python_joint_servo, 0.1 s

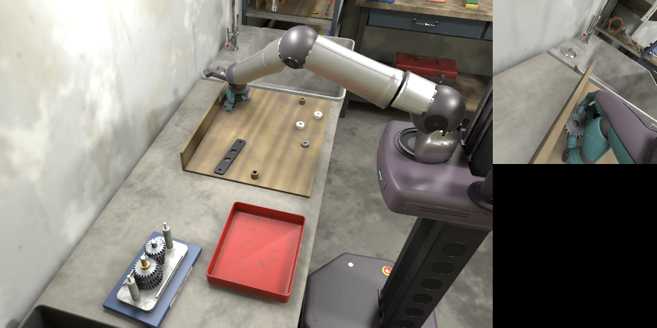R joints 11 75 -31 61 -6 26 84, 643 -376 865, 18 1 -98, 1 -100 0, 25, tips 16 19 106, 16 73 108, 7 44 74, -10 40 66, -21 39 59. Torso joints 773. Base. Camera 357 810 1697, 13 -72 -68, -98 -20 1
arm.servo_j([0.191, 1.312, -0.544, 1.064, -0.111, 0.462, 1.466])
arm.gripper.move(0.025)
arm.move_thumb(0.016, 0.019, 0.106)
arm.move_index(0.016, 0.073, 0.108)
arm.move_middle(0.007, 0.044, 0.074)
arm.move_ring(-0.010, 0.040, 0.066)
arm.move_little(-0.021, 0.039, 0.059)
torso.move(0.773)
base.move(0.000, 0.000, 0.000)

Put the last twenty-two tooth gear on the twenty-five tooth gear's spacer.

arm.servo_j([0.192, 1.307, -0.543, 1.063, -0.111, 0.467, 1.463])
arm.gripper.move(0.009)
arm.move_thumb(0.017, 0.023, 0.106)
arm.move_index(0.018, 0.069, 0.106)
arm.move_middle(0.007, 0.044, 0.071)
arm.move_ring(-0.010, 0.040, 0.063)
arm.move_little(-0.021, 0.039, 0.056)
